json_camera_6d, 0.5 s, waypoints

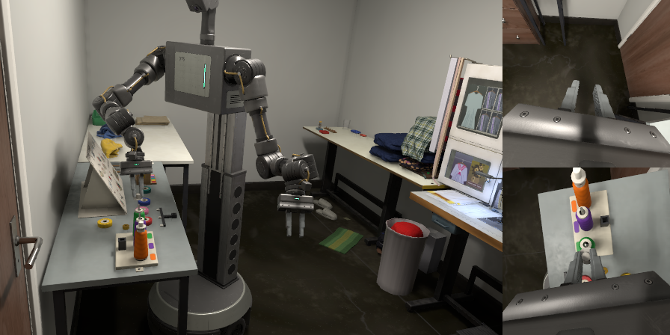R -419 97 1417, 9 99 -8, -91 5 -41, 15. L 140 208 1219, -5 93 -37, -100 -7 -6, 28. Base. Camera 750, 9 -95 -31
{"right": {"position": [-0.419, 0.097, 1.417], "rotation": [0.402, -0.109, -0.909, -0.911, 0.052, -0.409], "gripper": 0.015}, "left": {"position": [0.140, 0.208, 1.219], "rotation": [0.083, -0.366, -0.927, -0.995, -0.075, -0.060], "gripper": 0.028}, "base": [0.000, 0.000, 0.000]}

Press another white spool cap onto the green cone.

{"right": {"position": [-0.411, 0.119, 1.403], "rotation": [0.401, -0.110, -0.909, -0.911, 0.052, -0.409], "gripper": 0.008}, "left": {"position": [0.139, 0.208, 1.219], "rotation": [0.083, -0.366, -0.927, -0.995, -0.074, -0.060], "gripper": 0.028}, "base": [0.000, 0.000, 0.000]}
